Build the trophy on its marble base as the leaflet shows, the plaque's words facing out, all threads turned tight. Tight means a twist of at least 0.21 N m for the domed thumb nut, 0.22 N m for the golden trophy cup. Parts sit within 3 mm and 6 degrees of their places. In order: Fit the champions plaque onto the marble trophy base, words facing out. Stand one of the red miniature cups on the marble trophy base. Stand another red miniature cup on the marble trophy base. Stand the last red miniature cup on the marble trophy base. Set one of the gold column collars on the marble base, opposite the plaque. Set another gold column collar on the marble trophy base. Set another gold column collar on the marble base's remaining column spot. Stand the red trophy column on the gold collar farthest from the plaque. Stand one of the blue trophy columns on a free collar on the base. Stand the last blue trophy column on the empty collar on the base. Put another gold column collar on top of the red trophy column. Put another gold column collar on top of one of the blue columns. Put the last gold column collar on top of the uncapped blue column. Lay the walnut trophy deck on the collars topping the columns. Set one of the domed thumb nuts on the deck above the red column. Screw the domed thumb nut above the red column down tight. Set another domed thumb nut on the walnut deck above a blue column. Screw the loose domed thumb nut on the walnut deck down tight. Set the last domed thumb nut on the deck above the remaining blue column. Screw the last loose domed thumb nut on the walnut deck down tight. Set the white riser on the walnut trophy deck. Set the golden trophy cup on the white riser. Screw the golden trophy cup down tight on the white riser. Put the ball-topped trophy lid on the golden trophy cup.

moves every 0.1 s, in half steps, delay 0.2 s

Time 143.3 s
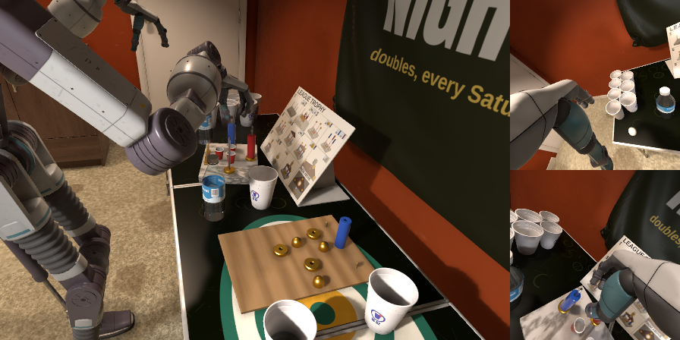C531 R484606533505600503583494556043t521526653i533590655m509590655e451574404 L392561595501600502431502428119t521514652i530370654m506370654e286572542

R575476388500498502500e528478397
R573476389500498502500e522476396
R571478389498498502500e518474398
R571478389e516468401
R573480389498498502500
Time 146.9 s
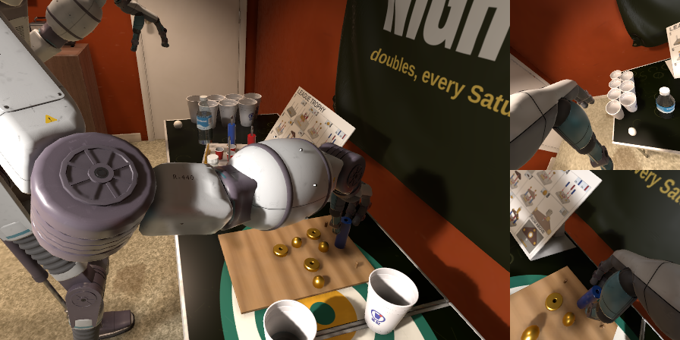C531 R562631412502600501578498563044t521526653i533590655m509590655e454553325 L392561595501600502431502427119t521514652i530370654m506370654e286572542

Rt500511500i500489500m500489500
Rt500505500i500493500m500489500
Rt500504500i500494500m500495500
Rt501504499i500496499m500499499
Rt502513496i499493497m500496497
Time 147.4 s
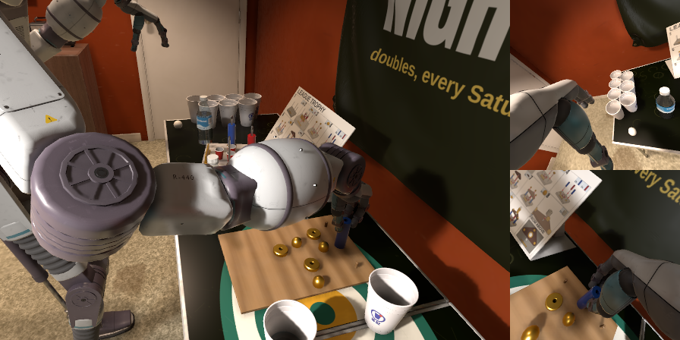C531 R562631412502600502578498563022t521536654i534578655m509579655e454553325 L392561595501600502431502427119t521514652i530370654m506370654e286572542

Rt502520493i499491496m500493496
Rt502515496i499493498m500494498
Rt501515496i499492498m500494498
Ri498491498m499493498
Rt502515495i498491497m499493497
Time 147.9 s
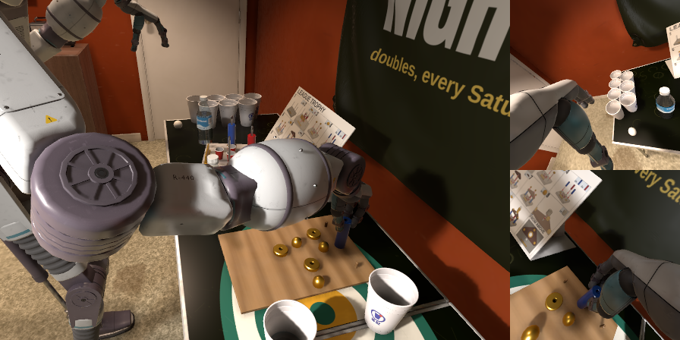C531 R562631412502600501578498563019t521539653i534577655m509579654e454553325 L392561594501600502431502427119t521514652i530370654m506370654e286572542

R500498500t502516495i498491497m500492497
R500492500t502517495
R500478500i498490497
R500452500t502518495
R496428503m499492497
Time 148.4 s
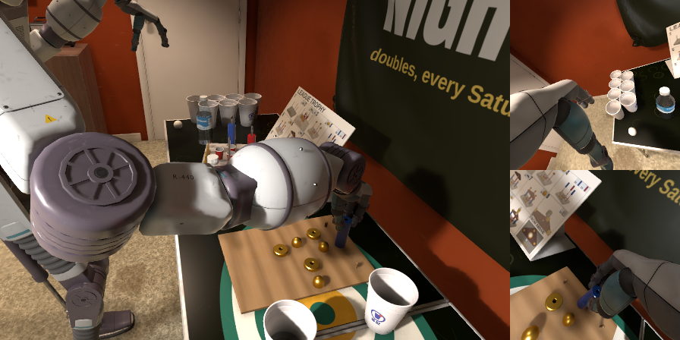C531 R562630412502600502578498563018t521539653i534577655m509578654e454553325 L392561595501600502431502427119t521514652i530370654m506370654e286572542

R482412517t502520493i498489496m499491496
R465412535t503522493i498488496m499490496e505472479
R440428561
R420444580
R408458592
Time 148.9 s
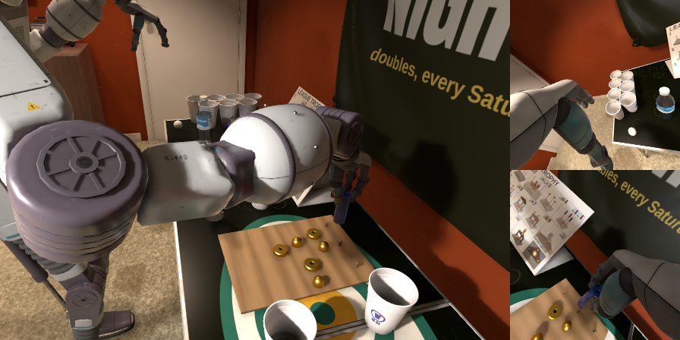C531 R557610417502600502578497563018t521539653i534577655m508578654e455547320 L392561594501600502431502427119t521514652i530370654m506370654e286572542

R407458596
R405460596
R405462596e511520537
R407460596e514520544
R407460598e516524554
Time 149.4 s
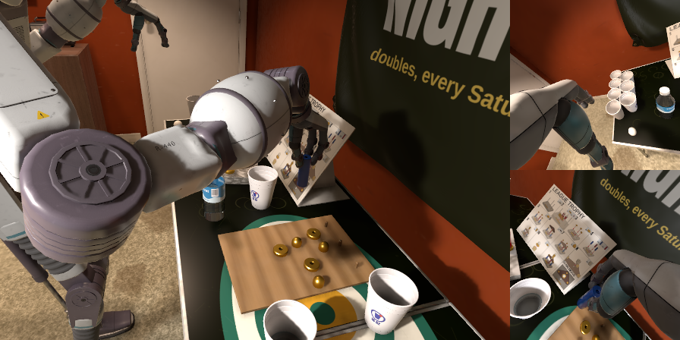C531 R533599441502600501578497563018t521539653i534577655m508578654e454551323 L392561595501600502431502427119t521514652i530370654m506370654e286572542

R405460596e517526562
R405462596
R405460596
R405462596
R405460596
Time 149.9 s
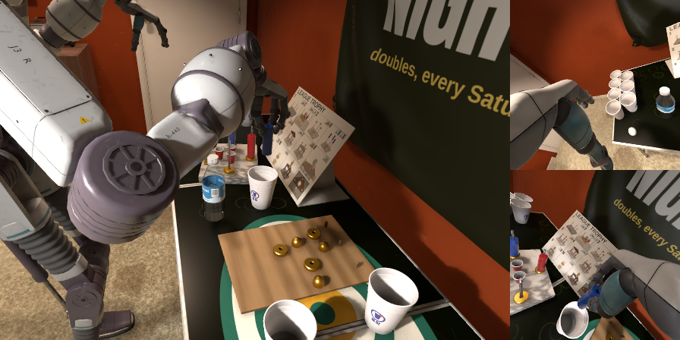C531 R508589466502600502578497563018t521539653i534577655m508578654e458557337 L392561595501600502431502427119t521514652i530370654m506370654e286572542

R409462596e518518600
R417472584e515514593
R433484568
R456500543
R479504521500500502500
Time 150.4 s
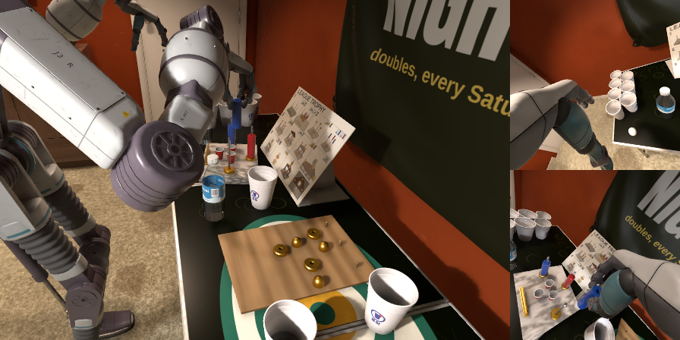C531 R484580490502600501578497563018t521539653i534577655m508578654e462564361 L392561595501600502431502427119t521514652i530370654m506370654e286572542

R495506507
hold
R500500500
hold
R500502500
R500516500
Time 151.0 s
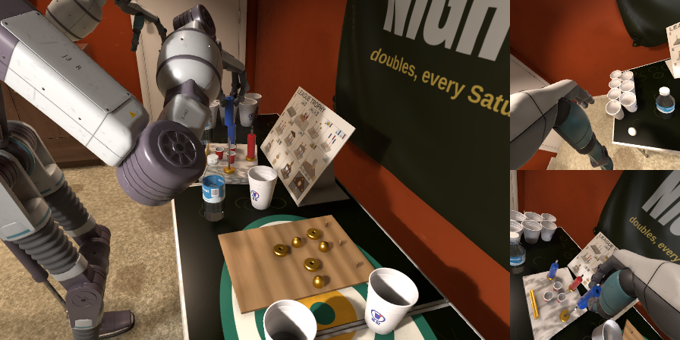C531 R480581494501600501578498563018t521539653i534577655m508578654e461566368 L392561594501600502431502427119t521514652i530370654m506370654e286572542

R500530498
R498538498
R498536500
R500528502
R500520500
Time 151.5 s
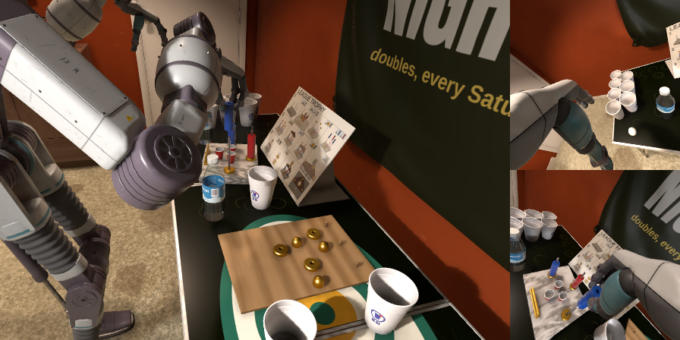C531 R480586494501600501578498563018t521539653i534577655m508578654e459568367 L392561595501600502431502427119t521514652i530370654m506370654e286572542

R502512500t502521493
R502508500
R502506500
R502506500
R502506500
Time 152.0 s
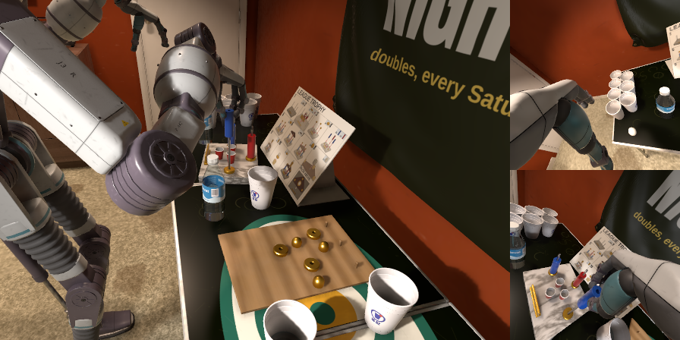C531 R480591494501600501578498563018t521539653i534577654m508578654e457570366 L392561595501600502431502427119t521514652i530370654m506370654e286572542

R500506500
hold
hold
hold
R500508500e501496496
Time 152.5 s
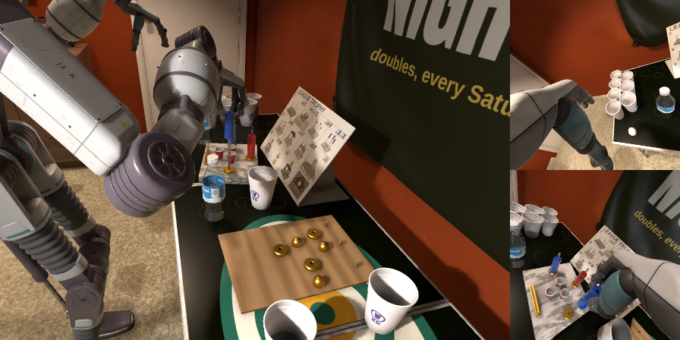C531 R480593494501600501578498563018t521539653i534577654m508578654e457570365 L392561595501600502431502427119t521514652i530370654m506370654e286572542

R500522500
R500544500
R498566500
R500580500
R502586500e474520488
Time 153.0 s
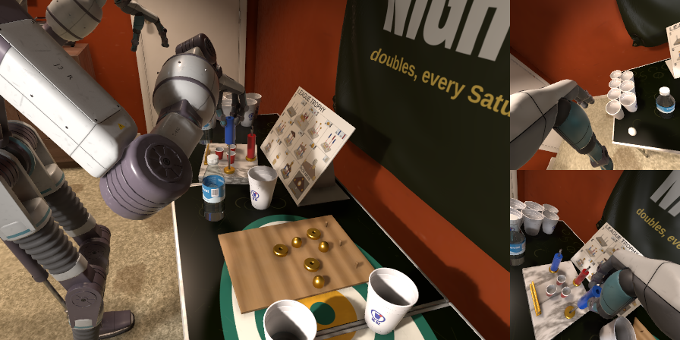C531 R480599494501600501578499563018t521539653i534577654m508578654e455571364 L392561595501600502431502428119t521514652i530370654m506370654e286572542

R500586498e476518489
R500578498e479518491
R500556500e483514494
R500532500t501516495i498491497m500493497
R500510500t500505499i499497499m500498499
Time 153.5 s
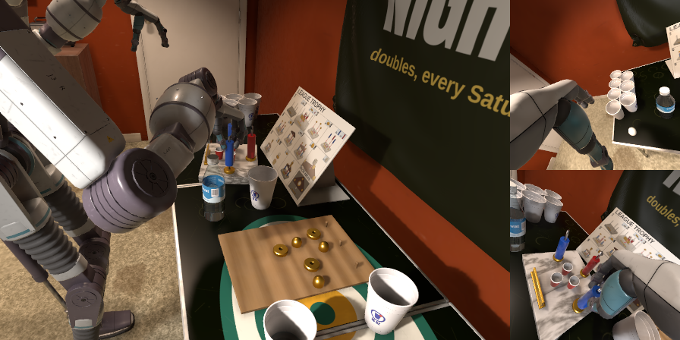C531 R480620494501600501578499563018t521539653i534577654m508578654e449576362 L392561595501600502431502427119t521514652i530370654m506370654e286572542

Rt500499500i500501500m500501500
R500500500
Ri500501500m500501500
Rt500499500i500501500m500501500
Rt500498500i500503500m500503500
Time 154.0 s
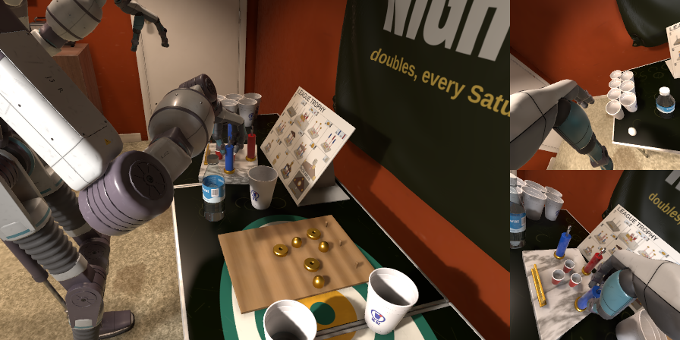C531 R480623494501600501578498563022t521537653i534578655m508579654e448577361 L392561595501600502431502427119t521514652i530370654m506370654e286572542

Rt500493500i500508500m500507500
Rt501493500i500509500m501508500
Ri500505500m501505500
Rm501501500
Rm500499500
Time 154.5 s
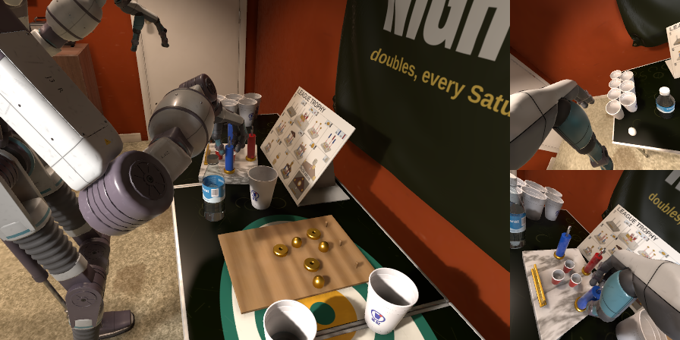C531 R480623494501600501578498563036t521530653i534587655m509587654e448577361 L392561595501600502431502427119t521514652i530370654m506370654e286572542

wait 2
R500488500
R500474500
R500464500
R500464500
R500476500
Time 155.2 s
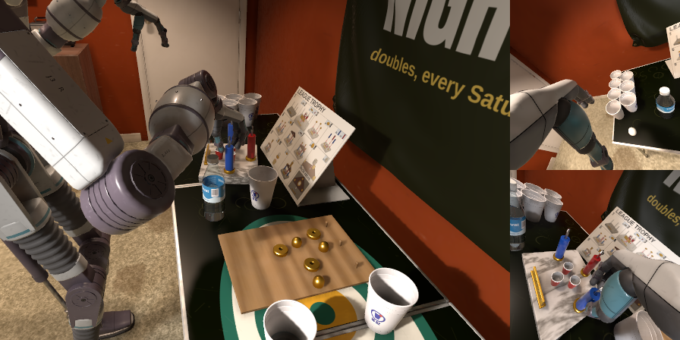C531 R480619494501600501578498563037t521529653i534587655m509587654e448577362 L392561595501600502431502427119t521514652i530370654m506370654e286572542

hold
hold
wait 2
Rt500496501i499506501m500495498
Rt500483503i496520503m498480484
Rt500468501i492532501m498468460
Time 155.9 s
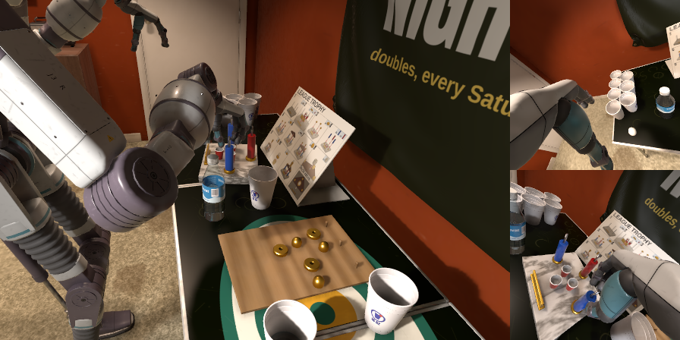C531 R480615494501600501578498563037t521529653i534587655m509587654e449576362 L392561595501600502431502427119t521514652i530370654m506370654e286572542

Rt500464498i491530498m499476453
Rt500473496i493523495m501489462
Rt500485497i495512496m501498477
Rm501499488
hold
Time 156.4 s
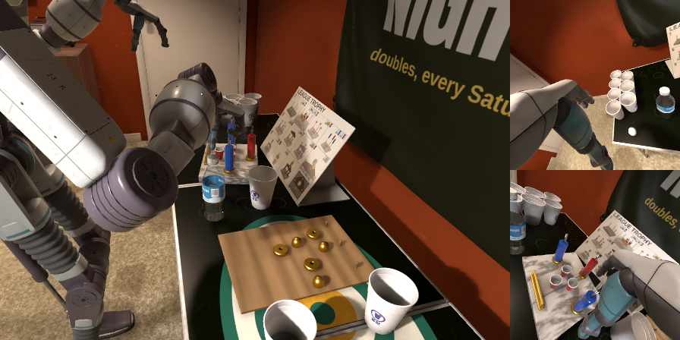C531 R480615494501600501578498563080t521490653i524626654m508555602e449576362 L392561595501600502431502427119t521514652i530370654m506370654e286572542

Ri499501500
hold
hold
R507496491
R515488476502500502500t500506502i500498501
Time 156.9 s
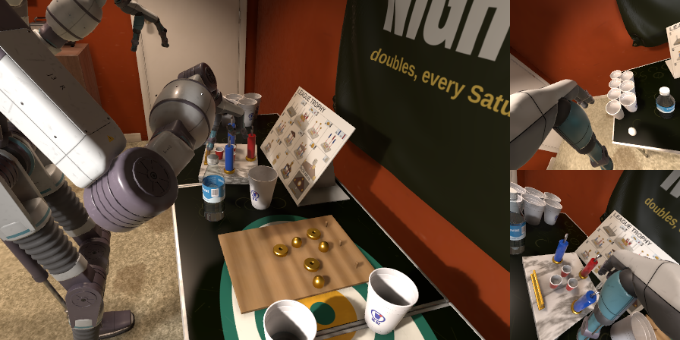C531 R480615494501600501578498563086t521486652i521630653m508554593e449576362 L392561595501600502431502427119t521514652i530370654m506370654e286572542

R531474447t500510502i500495502e510474444
R543464421505502503500t500512501i500492502e511462420
R558454399507504505500t500512500i500490501e510452400
R563452390509502507500t500510499i500491500e505446390
R567448388509502507500t500509500i500492499e500438389
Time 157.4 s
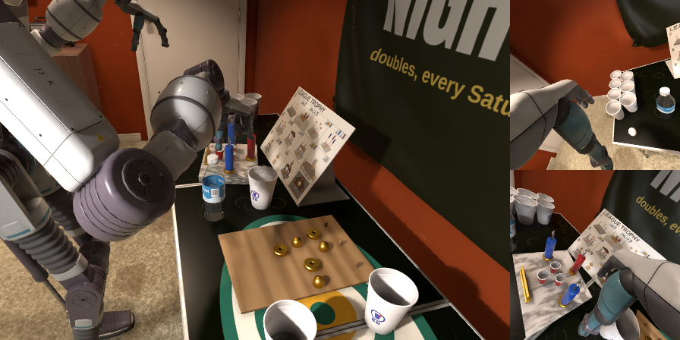C531 R487609482500600504579498562070t522497654i522621655m508554593e451571352 L392561595501600502431502428119t521514652i530370654m506370654e286572542

R567446388507502507500t500510500i500492499e497432393
R565450388507504507500t500509497i500491500e492430398
R565460388507504507500t501511490i500490496
R564486392507502507500t502511484i501490491
R560516397509502507500t502509483i502490485
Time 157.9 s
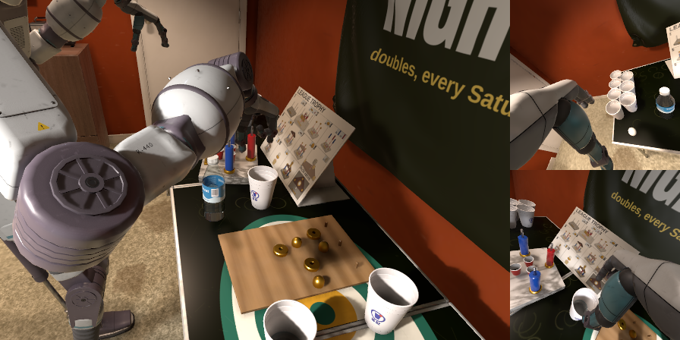C531 R504596453494599511580498560048t522513652i522607655m508554593e451555324 L392561595501600502431502428119t521514652i530370654m506370654e286572542

R557552401509504507500t501504490
R555574405509504505500t501502495i501496492
R554588408507502505500t500502498i499500501
R554590408507502505500t501504498i500497502m500500498
R554590408509504505500t500500501i501499498m500500499
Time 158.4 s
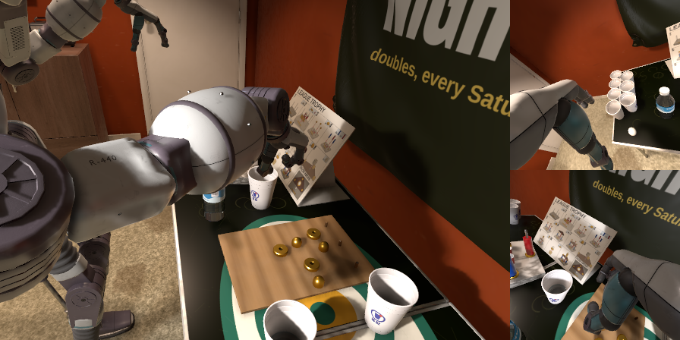C531 R519606427489598519582498558030t524524634i524594639m508554593e443544305 L392561594501600502431502428119t521514652i530370654m506370654e286572542

R553592406509504505500t500502502i501495497m500500498
R553590406507504505500t500506501i501492496m500500496
R554588410507504505500t500511498i501488497
R545590421507504503500t500508498i501492498m500500496e500522516
R535586436504502501500t500495499i500505498m500500504
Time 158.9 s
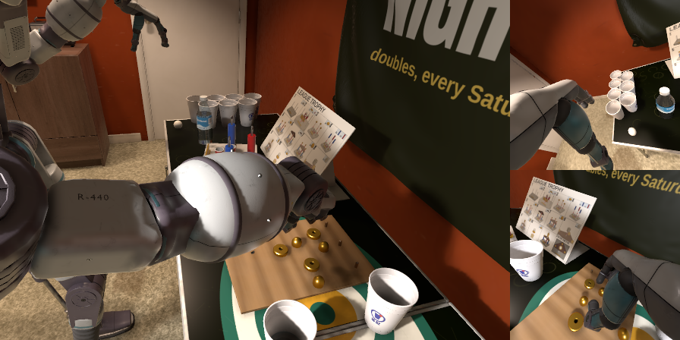C531 R533629402484595526583499556022t524529635i525588637m508554590e439544302 L392561594501600502431502428119t521514652i530370654m506370654e286572542

R523568460502502502500t500490500i499510499
R511548480
R503524495500500498500
hold
R500500500
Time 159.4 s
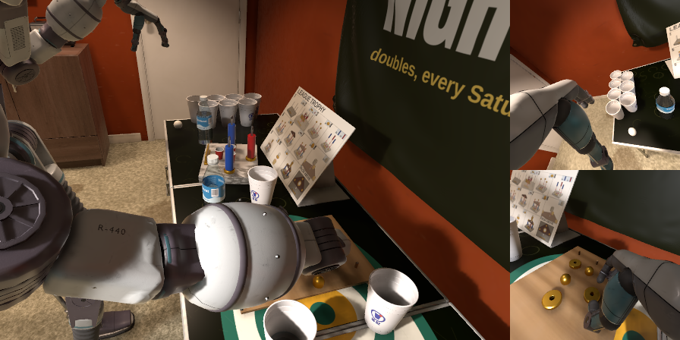C531 R540647391482594530584499554027t524525633i525592635m508554593e439551307 L392561594501600502431502427119t521514652i530370654m506370654e286572542

hold
R500502500
R497508507
R496518513
R496524513
R497524508
